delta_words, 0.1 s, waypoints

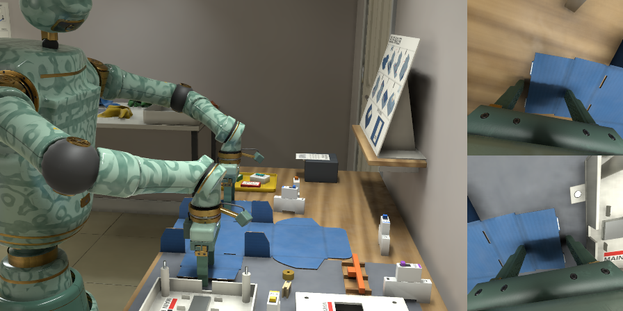R -54 516 1015, 0 100 6, -11 6 -99, 80. L -9 516 1438, 0 100 -6, -10 -6 -99, 80. Base. Camera 533, 0 25 97, 100 -1 0

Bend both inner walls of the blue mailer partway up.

R right 1 up 3 away 13 tipaway 1 L left 2 up 3 near 13 tipaway 0 B500500500
